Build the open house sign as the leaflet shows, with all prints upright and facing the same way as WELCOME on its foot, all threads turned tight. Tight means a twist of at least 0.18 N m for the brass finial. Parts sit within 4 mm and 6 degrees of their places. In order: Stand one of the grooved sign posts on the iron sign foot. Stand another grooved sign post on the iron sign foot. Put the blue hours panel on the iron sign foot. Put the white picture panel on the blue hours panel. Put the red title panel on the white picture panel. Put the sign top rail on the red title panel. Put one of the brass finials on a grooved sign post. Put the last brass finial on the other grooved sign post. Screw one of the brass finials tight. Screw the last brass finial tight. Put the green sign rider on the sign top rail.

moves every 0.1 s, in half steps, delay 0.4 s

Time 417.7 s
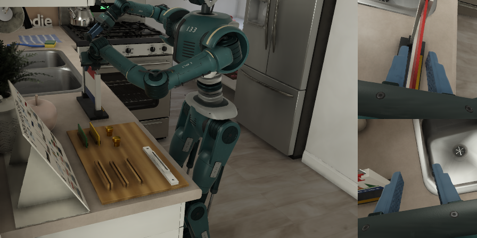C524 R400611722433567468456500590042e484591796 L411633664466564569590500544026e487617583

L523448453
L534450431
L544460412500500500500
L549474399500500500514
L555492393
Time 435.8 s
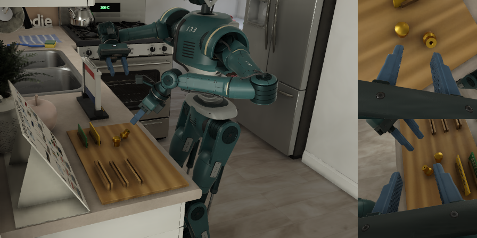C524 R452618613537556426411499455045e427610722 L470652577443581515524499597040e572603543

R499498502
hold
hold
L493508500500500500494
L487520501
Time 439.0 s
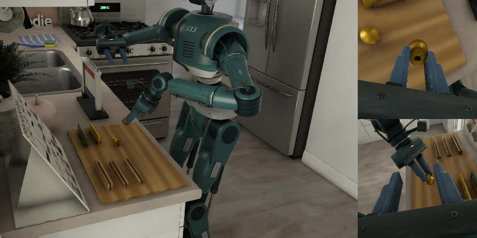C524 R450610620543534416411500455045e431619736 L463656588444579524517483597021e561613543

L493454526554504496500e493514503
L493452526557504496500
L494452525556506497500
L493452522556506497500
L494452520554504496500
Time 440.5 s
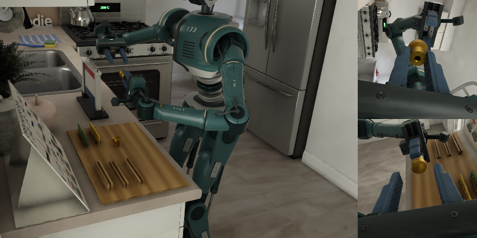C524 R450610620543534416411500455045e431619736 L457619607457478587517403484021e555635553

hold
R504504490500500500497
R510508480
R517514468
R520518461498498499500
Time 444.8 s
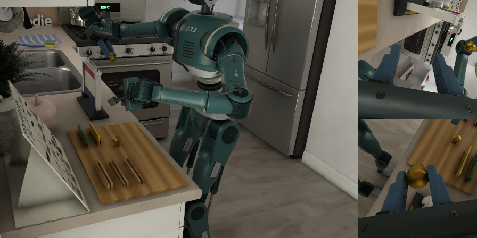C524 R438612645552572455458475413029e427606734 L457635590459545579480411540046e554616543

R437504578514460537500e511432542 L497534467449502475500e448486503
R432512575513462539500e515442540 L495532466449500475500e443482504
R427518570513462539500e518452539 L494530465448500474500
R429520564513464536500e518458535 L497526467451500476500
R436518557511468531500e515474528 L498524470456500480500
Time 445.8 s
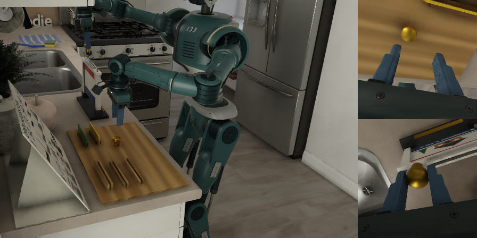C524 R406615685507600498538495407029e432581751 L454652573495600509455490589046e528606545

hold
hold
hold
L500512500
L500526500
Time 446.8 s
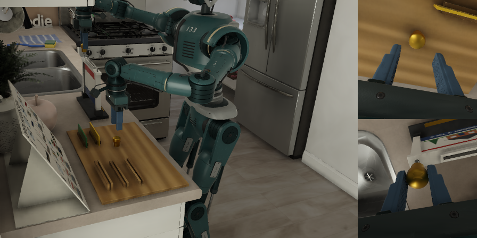C524 R402616687500600500544500410029e433581753 L454657571500600500455500589046e524606546

L500524500
hold
hold
L500500500500500500480
hold
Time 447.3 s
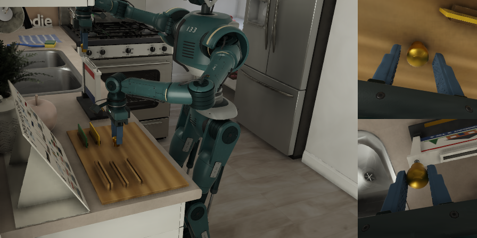C524 R402616687500600500544500410029e432581753 L455670571500600501455500589046e525612547

hold
hold
hold
hold
L500490500500500500496
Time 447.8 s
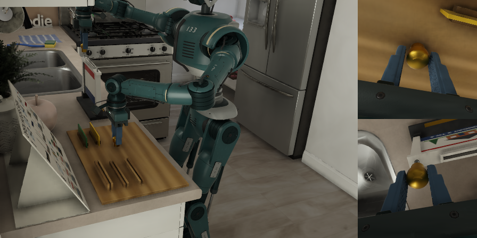C524 R402616687500600500544500410029e432581753 L455671571500600500455500589033e525612547

L502480501
L499462502500498500500
L496444507500496500500
L492430521500486500500
L485422538500472500500
L477420556500458500500
L470418573500448500500
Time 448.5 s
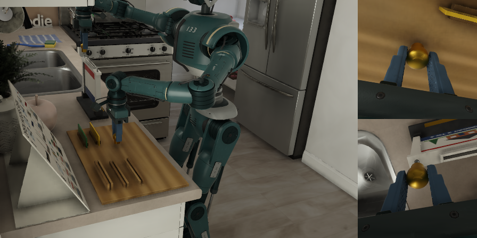C524 R402616687500600500544500410029e432581753 L455667571500600501455500589029e525610547

L468420581499440497500e433458531
L465418586501436498500e429438538
L466420585500436500500e435426539
L465420586500436500500e439418549
L463424588500436500500e443422556
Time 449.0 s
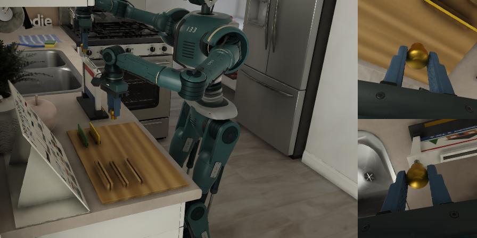C524 R402616687500600500544500410029e432581753 L450646583499600500430499572029e515604550

L462430590500434500500e444434566
L460448593500434500500e449438574
L456464595500436500500e451448582
L457480591500444500500e451472585
L461494582499452502500
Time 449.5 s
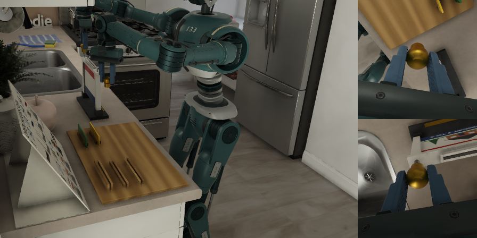C524 R402616687500600500544500410029e432581753 L440624607500600500402500519029e497584563

L473500558499464502500
L482500536502478501500
L492500516502490501500
hold
hold
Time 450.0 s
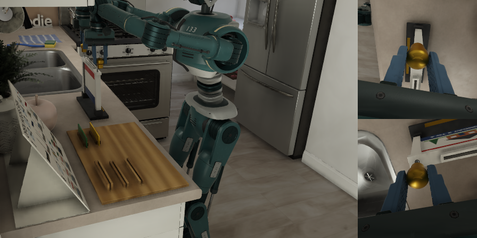C524 R402616687500600500544500410029e432581753 L428615631500600500406500465029e484574585

hold
R500502500500490500500 L498502499500510500500
R500506500500480500500 L496508500501518498500
R499508502499472497500 L496512500501518498500
R499508502499466497500 L497514498501516498500
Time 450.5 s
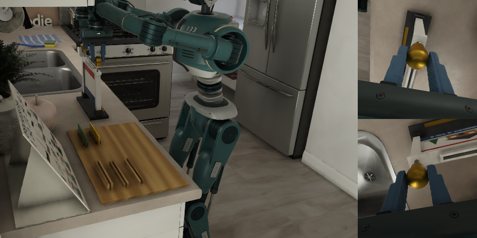C524 R402616687500600500544500410029e432581753 L426616636500600500411500455029e482573590

R499510502500472500500 L498516499
R500514500500482500500 L500516500
R500516500500490500500 L500514500
R500516500 L500512500
R502514501
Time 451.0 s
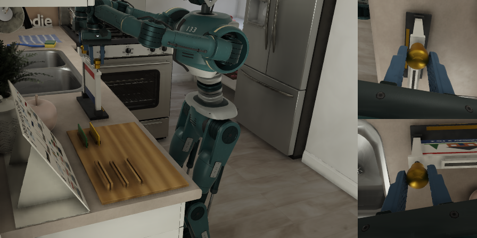C524 R402618687501600500561499421029e432582753 L425618636501600501406501467029e481575590

R502510501
hold
R498502499
hold
R500502500
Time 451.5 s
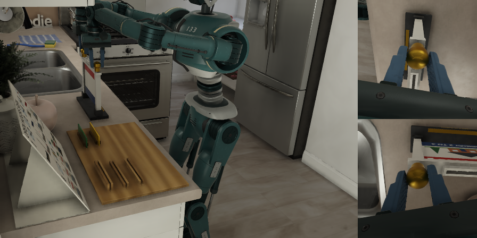C524 R402622688501600500568499426029e433584754 L425621636501600501405501467029e481577589

R500502500500508500490 L500502500500508500490
R500502500500546500500 L500502500500546500500
R500502500501588498500 L500502500500588500500
R500502500501606498500e502492501 L500502500502608501500
R500502500500612500500 L500502500502612501500
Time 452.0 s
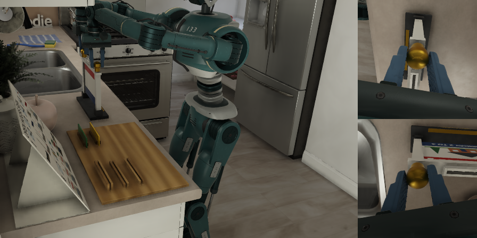C524 R402622687501600500567499426029e433584754 L425621636501600501405501468029e481577589

R500502500500612500500 L500502500502612501500
R499502502500610500500 L500502500502612501500
R499502502500610500500 L498502499502612501500
R500502500501612498500 L498502499502612501500
R500502500501612498500e502490501 L499502502502610501500
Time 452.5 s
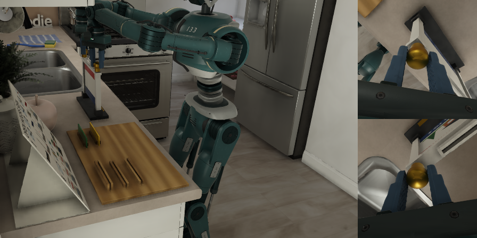C524 R402622687501600500488500401028e433583754 L425621636501600501414500550029e481578589

R500502500501612498500 L499500502502610501500
R499502502501610498500 L499500502502612501500
R500502500501610498500 L499502502503612499500
R500502500501612498500 L499502502503612499500
R500502500501612498500 L499502502503612499500
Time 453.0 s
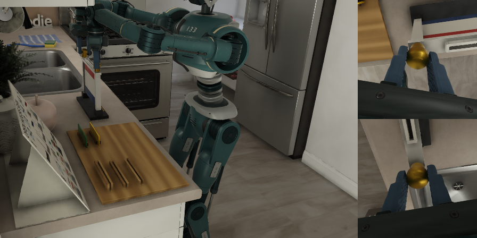C524 R402622687501600500413501451028e433582754 L425621636501600500490500599029e481579589

R500502500501612498500e502492501 L500500500503610499500
R500502500501612498500 L500500500503610499500
R502502501501612498500 L500500500503612499500
R502502501500610500500 L500500500501612498500
R500502500500610500500 L500500500501612498500
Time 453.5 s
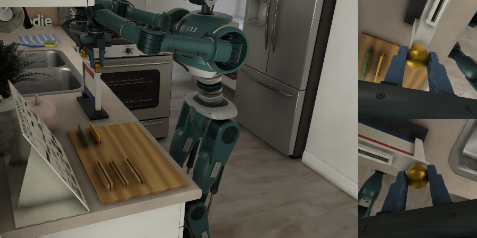C524 R402622687501600500414501550028e433582754 L425621636500600500581500559029e480580590

R500502500501610498500e502494501 L502500501501610498500
R500502500501612498500 L502500501501610498500
R499502502500612500500 L500500500500610500500
R499502502500612500500 L500500500500612500500
R500502500501610498500e501490498 L500500500500610500500
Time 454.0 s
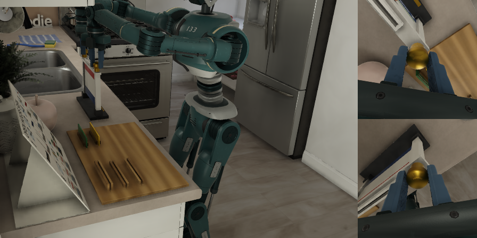C524 R402622687501600500511500599028e433580755 L424621636500600501587500450029e480581589

R500502500501610498500 L499500502500610500500
R500502500501596498510 L500502500502596501510
R500502500501518498508 L500502500502520501508
R500502500500434500500 L500500500500436500500
R500500500500398500500 L498500499498396499500
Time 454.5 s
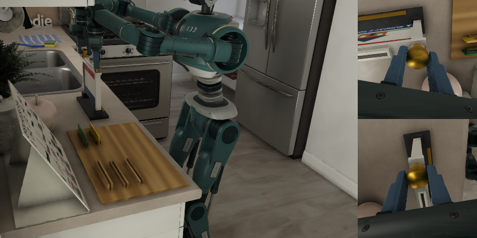C524 R402622687501600500591499541028e434579755 L425621636501600500501500400029e480582590

R500500500500390500500 L500500500498390499500
R498498499499388502500e500500500 L500500500498390499500
R500500500499390502500 L500500500498390499500
R500500500500388500500 L500500500500388500500
R500500500500390500500 L500500500500390500500
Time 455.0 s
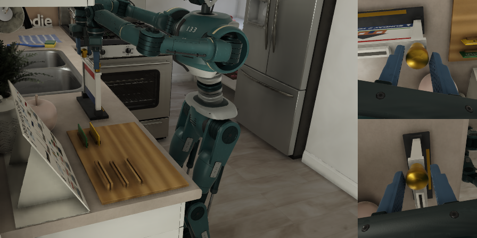C524 R402623688502600500578499563036e434579755 L424622636501600501526500404037e480582590

R501500498499388502500 L499500497498388499500
R500500500499390502500e500500500 L501500498498390499500
R500500500500390500500 L502500501498390499500
R500500500500390500500 L500500500498390499500
R500500500500388500500 L500500500498388499500e500504500
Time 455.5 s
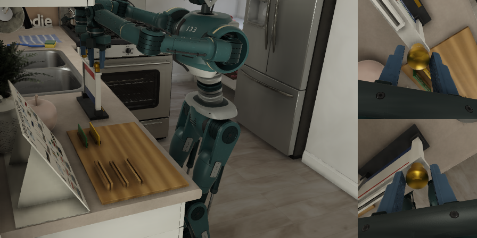C524 R402623687501600500485500599036e433580754 L424622636501600501597500474037e480581589

R502500501500388500500 L500500500500388500500
R500500500500390500500 L502500501500390500500
R500500500500388500500e500500500 L501500498498388499500
R500500500498388499500 L500500500498388499500
R500500500498390499500 L500500500498390499500
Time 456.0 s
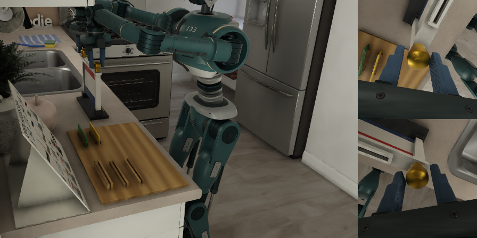C524 R402623687501600500407501537036e433582754 L425622636501600501571499570037e480581589

R500502500499390502500 L502500501498390499500
R500500500499390502500 L500500500498388499500
R500500500500390500500 L500500500498390499500
R500500500500390500500e500500500 L499500502498390499500
R500500500500388500500 L499500502498388499500
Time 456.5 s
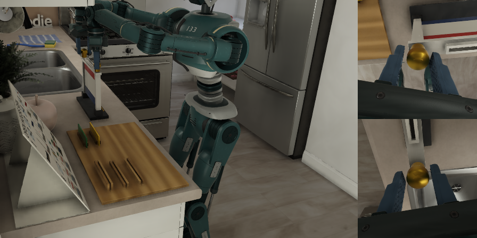C524 R402623687502600500422501438036e433583754 L425622636501600501475499597037e481580589

R500500500500388500500 L500500500498388499500
R500500500500390500500 L500500500498390499500
R500500500500404500483 L500500500500404500482
R500500500500482500500e502492501 L500500500500482500500
R500500500500564500500 L500500500500564500500
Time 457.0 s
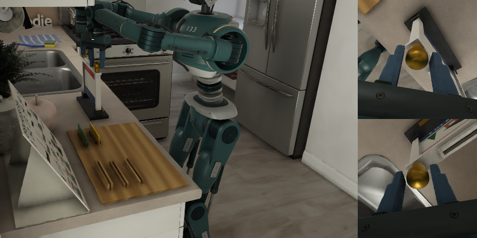C524 R402623687501600500514500401036e433584754 L425622636501600501404501527037e481578589

R500500500500604500500 L500500500502604501500
R500500500500612500500 L500500500502612501500
R500500500500612500500 L500502500502612501500
R500500500501612498500 L500502500502612501500
R500500500501612498500 L500502500502612501500
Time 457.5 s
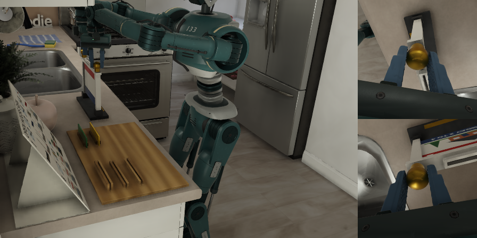C524 R402623687501600500530499405029e433583754 L425622636501600501401501510029e481578589

R500500500503610499500e502492501 L500502500502612501500
R501500503503610499500 L500502500502610501500
R502500501501610498500 L500502500502610501500
R500502500501612498500 L500502500503612499500
R500502500501612498500e502492501 L500502500503612499500
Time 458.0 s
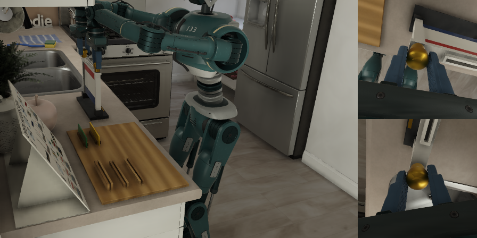C524 R402623687501600500432501426028e433584754 L425622636501600500460500592029e481579589

R500502500501610498500 L499502502503610499500
R502502501501612498500 L499502502503612499500
R500502500501610498500 L499502502503610499500
R500502500501610498500 L500502500503610499500
R500502500500610500500e502492501 L500502500503610499500
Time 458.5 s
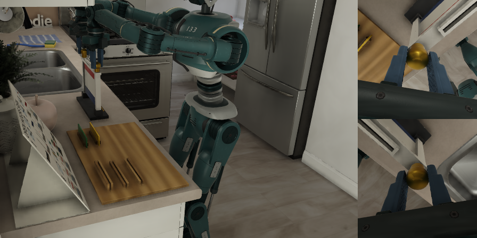C524 R402623687501600500401501511028e433582754 L425622636500600500550500587029e481580589

R500502500500612500500 L500502500503610499500
R499502502498612499500 L500502500501612498500
R499502502500612500500 L500502500500612500500
R500502500500610500500 L500502500500610500500
R500502500501610498500e501490498 L500502500500610500500
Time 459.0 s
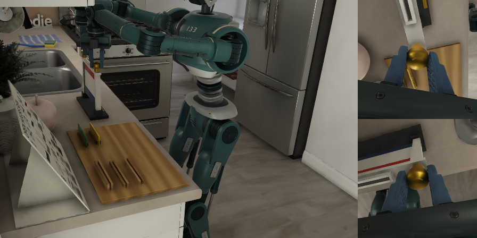C524 R402623687501600500469500595028e433581754 L424622636500600501600500490029e480581589

R500502500501612498500 L500502500500612500500
R500502500501612498500 L500502500500612500500
R500502500501610498500 L500502500500610500500
R499502502501604498500 L499502502500604500500
R499502502501566498500 L499502502500566500500
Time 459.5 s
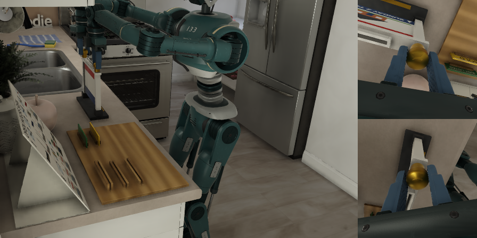C524 R402623687501600500567499574028e434579755 L425622636500600501541501409029e480582589

L500502500500522500500
hold
R500502500500500500500
hold
R500500500500492500510 L499502502500492500510
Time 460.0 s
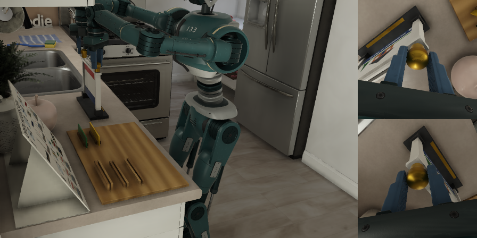C524 R402623688501600500600499503028e434579755 L425622636500600500463500407029e480582590

R500500500500454500508 L498502499501454498508
R500498500500412500500e499498497 L498498499500412500500
R500498500500392500500 L498498499498390499500
R501498498500390500500 L500498500498390499500
R500500500500390500500 L500498500498390499500
R498500499499390502500 L500500500500390500500
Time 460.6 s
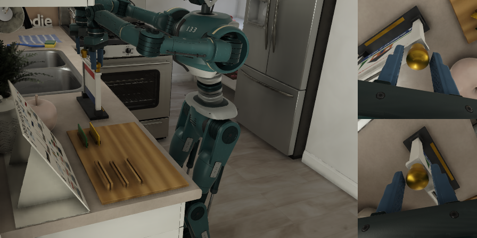C524 R402623688501600500600499509038e434579755 L425622636500600500468501405038e480583590

R498500499499390502500e500500500 L500500500500388500500
R500500500500390500500 L501500498498390499500
R500500500500390500500 L501500498498390499500
R500502500500390500500 L500502500498390499500
R500500500499388502500 L500500500498388499500
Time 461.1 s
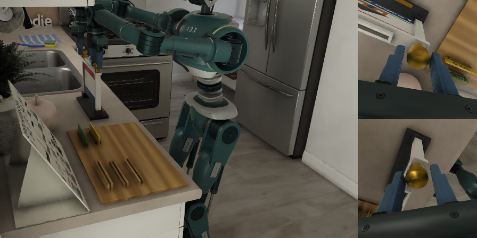C524 R402623687501600500536499593036e433580755 L424622636501600501571500429037e480582590

R501500498500388500500 L500500500500390500500
R502500501500388500500e500498500 L500500500500388500500
R500500500498390499500 L501500498498390499500e501502498
R500500500498390499500 L500500500498390499500
R500500500500388500500 L501500503498388499500
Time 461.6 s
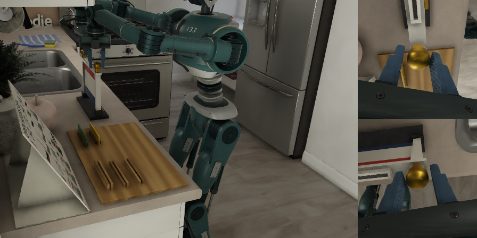C524 R402623687501600500438500579036e433581754 L425622636501600500597499525037e480581590

R500500500499390502500 L502500501498388499500
R500500500499390502500 L500500500498388499500
R500500500500390500500e500498500 L500500500498390499500
R500500500500388500500 L500500500498390499500
R500500500500388500500 L500500500498390499500
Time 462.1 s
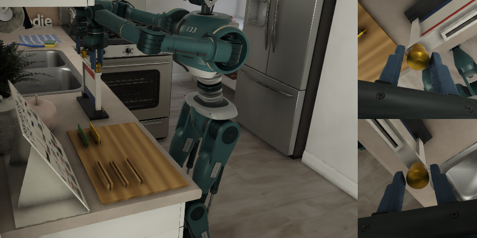C524 R402623687502600500401502485036e433582754 L425622636501600501527499596037e481580589

R502500501500390500500 L500500500498390499500
R500500500500388500500 L500500500498388499500
R499502502500388500500 L500500500497388501500
R500500500500388500500e500500500 L499500502497388501500
R500500500500406500483 L499500502500404500482
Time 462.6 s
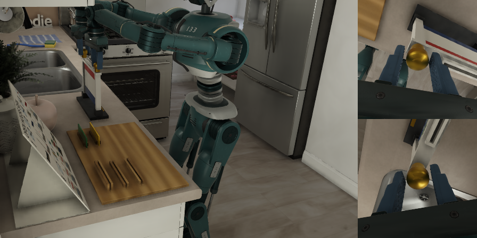C524 R402623687501600500463501407036e433583754 L425622636501600501430500572037e481579589

R500500500500482500500 L500500500500480500500
R500500500500564500500 L501500498500566500500
R500500500500604500500 L500500500502604501500
R500500500500612500500e502490501 L500500500502612501500
R500500500500612500500 L500500500502612501500
